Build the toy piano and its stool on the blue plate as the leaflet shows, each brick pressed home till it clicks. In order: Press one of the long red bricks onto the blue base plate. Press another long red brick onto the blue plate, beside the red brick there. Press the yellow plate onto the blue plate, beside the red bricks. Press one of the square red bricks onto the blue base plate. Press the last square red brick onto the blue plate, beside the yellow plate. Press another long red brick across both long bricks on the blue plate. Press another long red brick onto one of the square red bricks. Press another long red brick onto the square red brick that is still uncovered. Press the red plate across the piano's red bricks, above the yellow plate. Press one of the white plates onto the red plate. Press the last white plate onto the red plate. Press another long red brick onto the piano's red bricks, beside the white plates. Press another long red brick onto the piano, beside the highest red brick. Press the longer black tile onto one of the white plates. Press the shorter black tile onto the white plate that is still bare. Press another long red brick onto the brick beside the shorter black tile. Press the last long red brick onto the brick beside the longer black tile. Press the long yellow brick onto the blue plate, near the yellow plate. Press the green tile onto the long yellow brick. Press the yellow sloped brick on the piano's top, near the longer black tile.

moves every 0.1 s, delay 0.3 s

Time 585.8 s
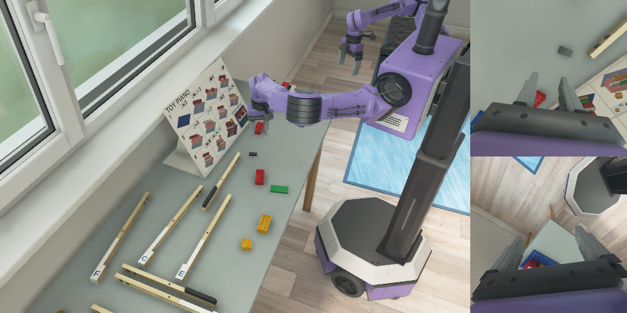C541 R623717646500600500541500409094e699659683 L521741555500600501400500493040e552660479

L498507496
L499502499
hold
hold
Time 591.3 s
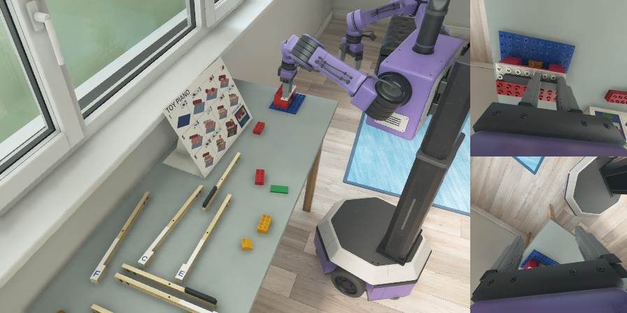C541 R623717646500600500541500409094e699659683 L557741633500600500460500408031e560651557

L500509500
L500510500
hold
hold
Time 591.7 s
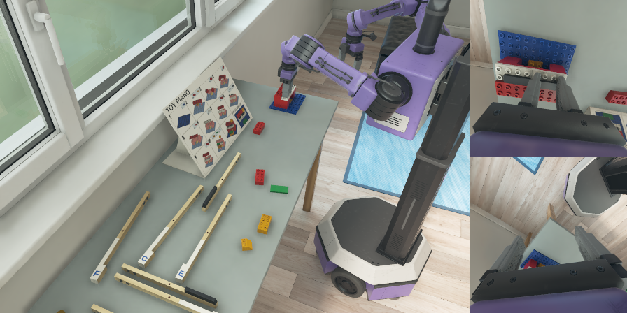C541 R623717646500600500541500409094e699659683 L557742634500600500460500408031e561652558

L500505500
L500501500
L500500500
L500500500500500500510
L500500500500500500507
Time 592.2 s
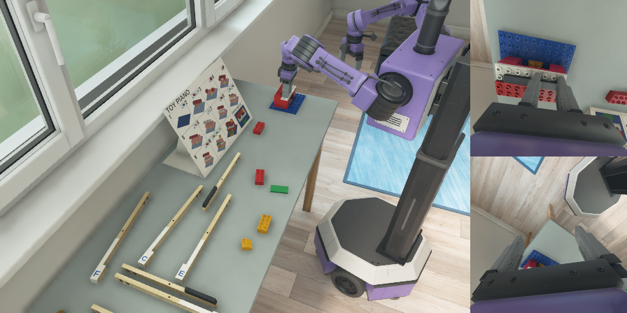C541 R624717646500600500541500409094e699659683 L557742634500600500460500408031e561651558

hold
hold
hold
L500496500
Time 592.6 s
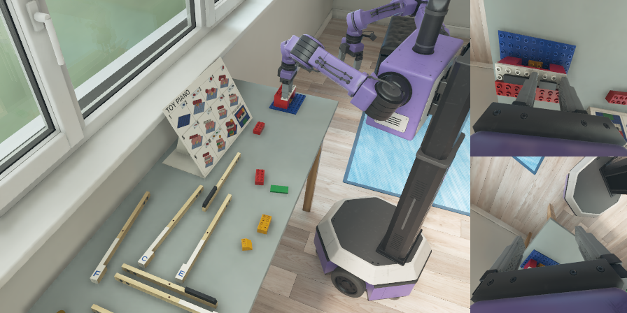C541 R623717646500600500541500409094e699659683 L557742634500600500460500408038e561651558

L500492500
L500492500
hold
hold
hold
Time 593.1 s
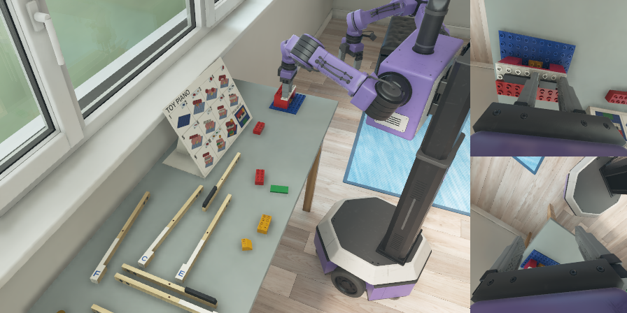C541 R623717647500600500541500409094e699659683 L557740634500600500460500408038e561650557

L500500500500500500462
hold
hold
hold
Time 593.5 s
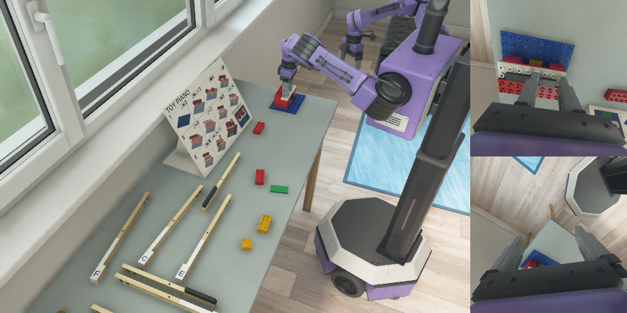C541 R623717647500600500541500409094e699659683 L557740634500600500460500408033e561650557

L500502500e498504499
L500504500
L500507499
L500508500
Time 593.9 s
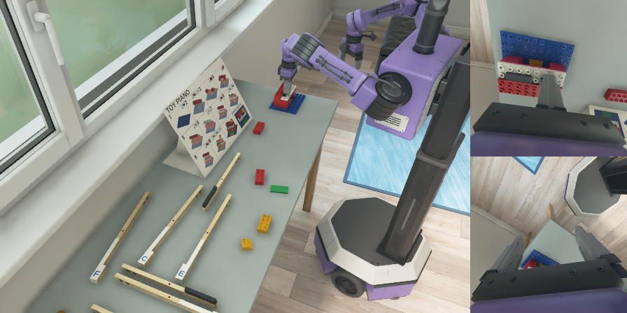C541 R623717646500600500541500409094e699659683 L557740634500600500460500408000e561650557

L500509500
L500510500
L500511500
hold
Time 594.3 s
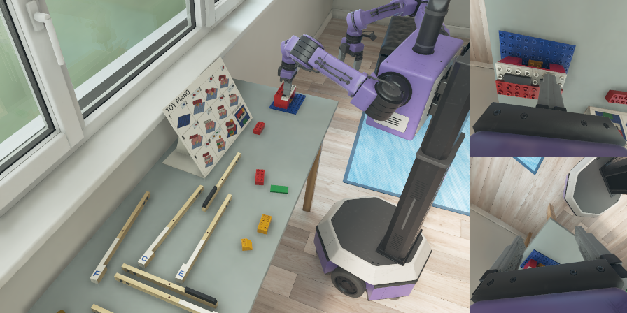C541 R623717646500600500541500409094e699659683 L557741634499600500460500408000e560652557

hold
L500506500
L500501500
L500497500
L499493499
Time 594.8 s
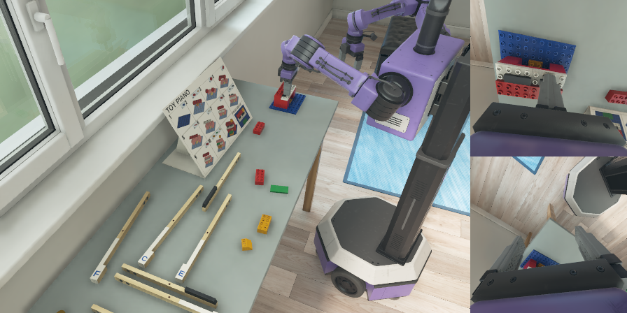C541 R624717646500600500541500409094e699659683 L557741634499600501460500408000e561652557

L496490494
L491489486500499500540
L479492470500499500540e485490472
L468495455500499500540e479489458
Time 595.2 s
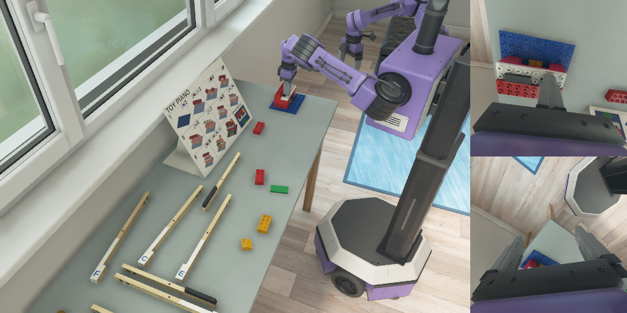C541 R623717647500600500541500409094e699659683 L557740634500600500460500408000e561651557

L459499442500499500538e475492448
L455502435e477494443
L454505433500498499500e480498442
L454509433e483503444
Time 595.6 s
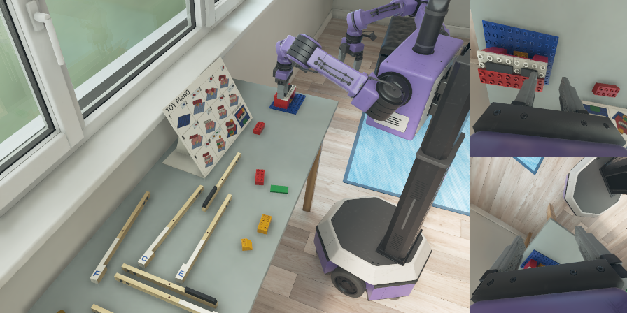C541 R623717647500600500541500409094e699659683 L549738623499600500461500408057e556647549

L457513438499498500500e487506450
L463518446e490510459
L474520462e494509475
L485519478e496509488
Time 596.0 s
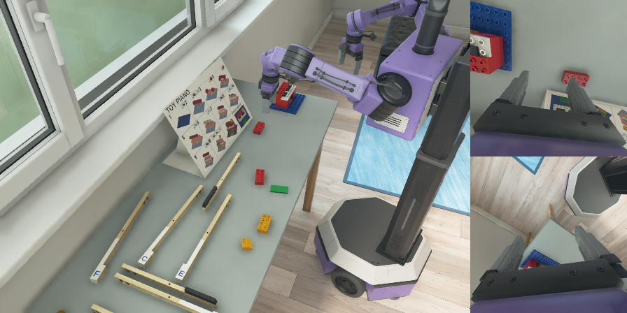C541 R623717646500600500541500409094e699659683 L532740599500600501463501407071e548647525

L494513491
L498507497
hold
hold
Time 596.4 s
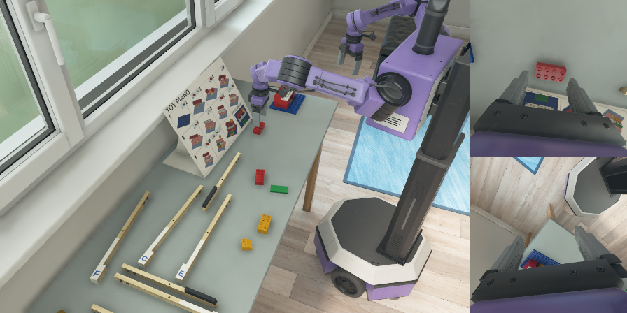C541 R623717646500600500541500409094e699659683 L525746589500600500464500407071e546649519

hold
hold
L501509500
L501517499
L501523499
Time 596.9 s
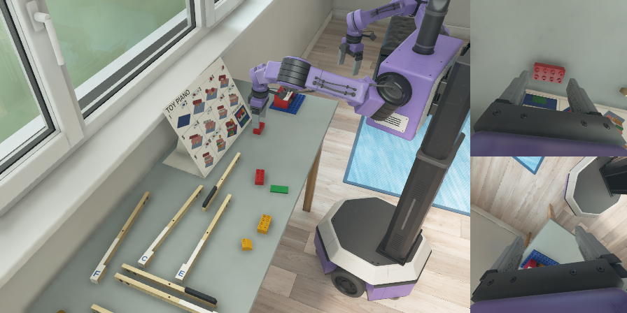C541 R623717646500600500541500409094e699659683 L525747589500600500464500407071e546650519

L500522499
L500516500
L500510500
hold
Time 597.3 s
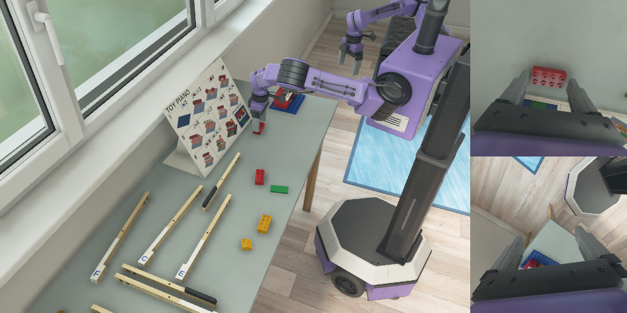C541 R623717646500600500541500409094e699659683 L525753588500600500464500407071e545653521

L500501500500500500460
L500500500500500500460
L500500500500500500460
L500500500500500500490
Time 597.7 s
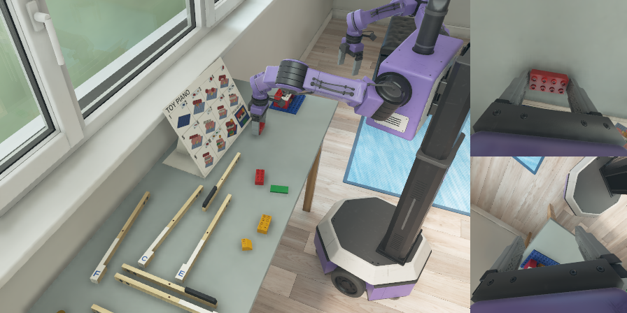C541 R623717646500600500541500409094e699659683 L525756588500600500464500407071e545654522

L500499500500500500490
L500492500500500500490
L501483501e501494493
L503469506
L507461513
L514461528
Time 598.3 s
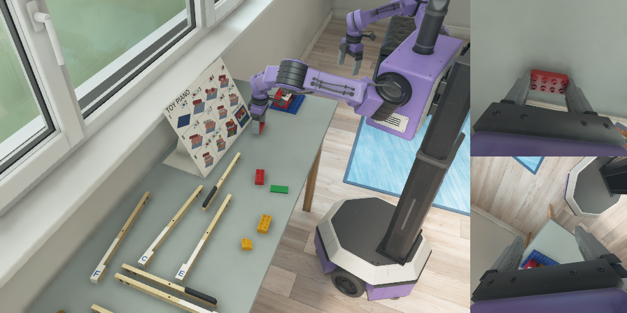C541 R623717647500600500541500409094e699659683 L525753589500600500464500407062e545653521

L521468542500501500500e508487528
L528476556e510494542
L531482564500501500500e513499550
L534485568500501500500e517502556
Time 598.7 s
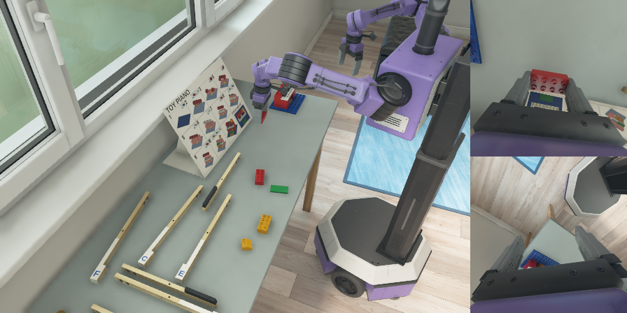C541 R623717646500600500541500409094e699659683 L528742594499600500464500407062e547648522

L535487568500502500500e520506557
L533489565501502500500
L530492559
L523499546501501500500
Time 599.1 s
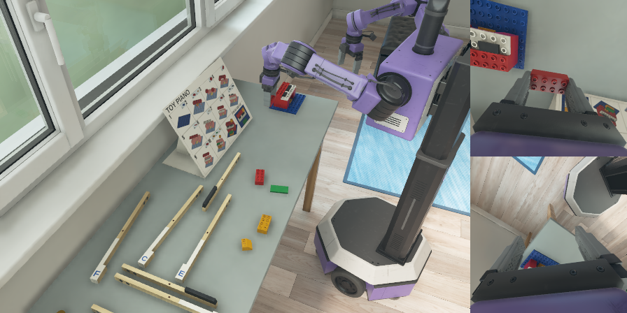C541 R623717647500600500541500409094e699659683 L540735618499600499462499407062e553647542

L516506532
L508510517
L503509508
L501506502
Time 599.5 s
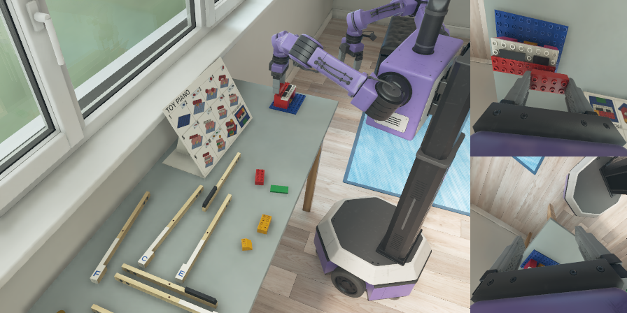C541 R623717647500600500541500409094e699659683 L548734634500600499461499408062e559650555

L500504501
L500502500
L500501500
hold
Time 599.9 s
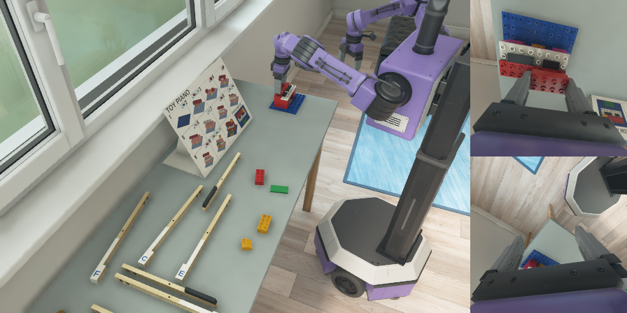C541 R623717646500600500541500409094e699659683 L550737637500600500461500408062e561653559

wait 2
L500502500
L500504499
L500505499
L500505499
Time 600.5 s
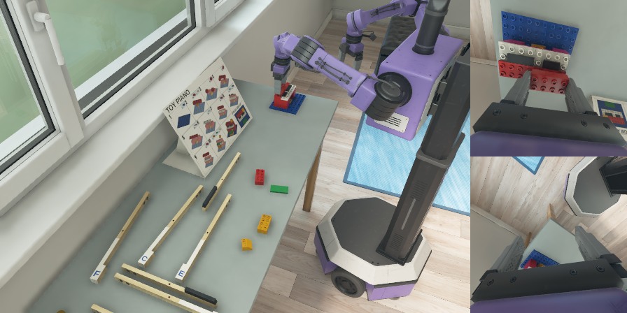C541 R623717646500600500541500409094e699659683 L550737637500600500461500408062e561653559

L500506500
L500508500
L500510500
L500514500
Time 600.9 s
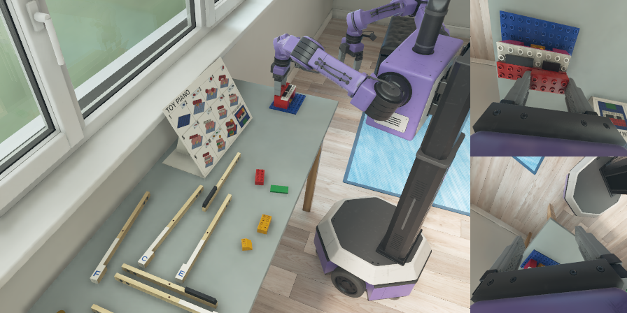C541 R623717646500600500541500409094e699659683 L550739637500600500461500408062e561654559

L500517500
L500518500e497513501
L500517500e497511499
Le498509500
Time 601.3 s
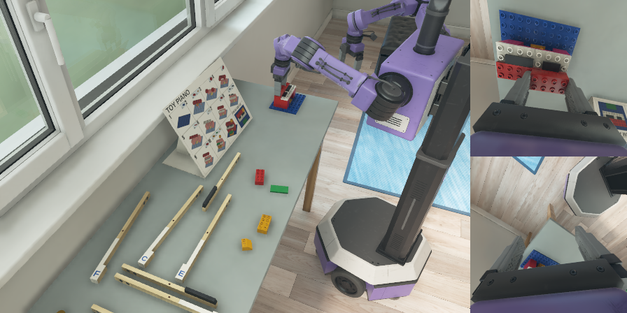C541 R624717646500600500541500409094e699659683 L550740637499600500461500408062e562654560

hold
hold
L500509500
L500501500
L500500500
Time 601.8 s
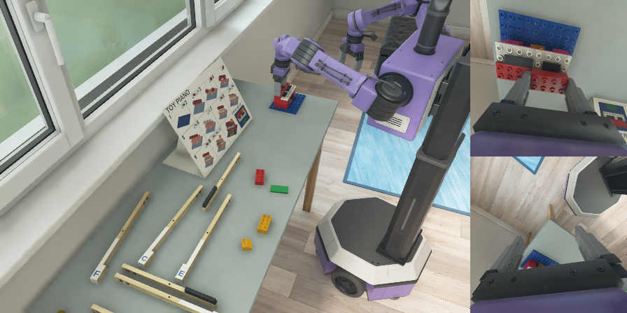C541 R624717646499600500541501409094e699659683 L550740637499600500461500408062e561656560

L500500500500500499510
L501500500500500499508
hold
hold
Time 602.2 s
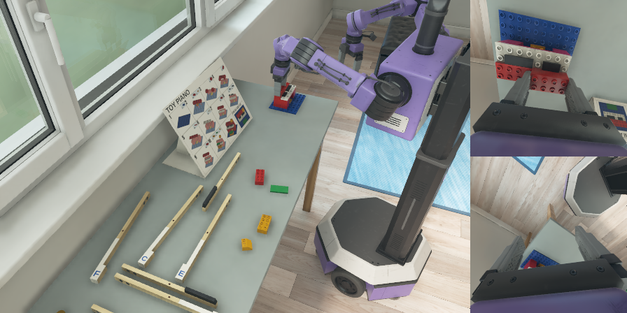C541 R623718647500600500541500409094e699660683 L549740637499600500461500408067e561655559

L500499499
L500494499
L500488499
L499482497500501500500
L498480491500504500500
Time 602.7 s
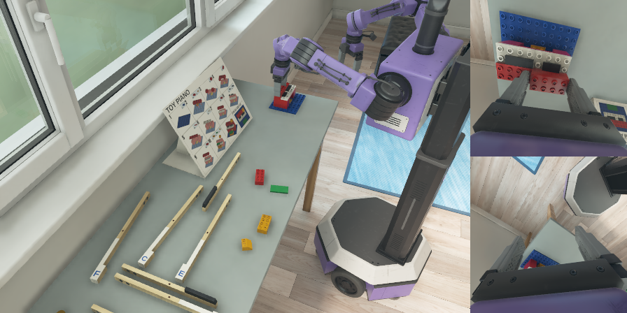C541 R623717647500600500541500409094e699659683 L550739637500600500461500408070e561654559

L494483474500508500500e487483473
L491488455500513500469e479481457
L487496436500518500500e474482441
L485501425500522500500e474486431
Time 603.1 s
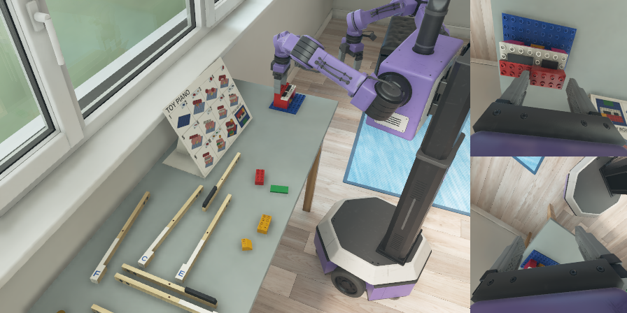C541 R623717647500600500541500409094e699659683 L549735636500600500459500409070e561651557

L484506418499524500500e476493424
L484507416499524500500e481499421
L484508416499524500500e487504419
L484508416499524499500e494509418
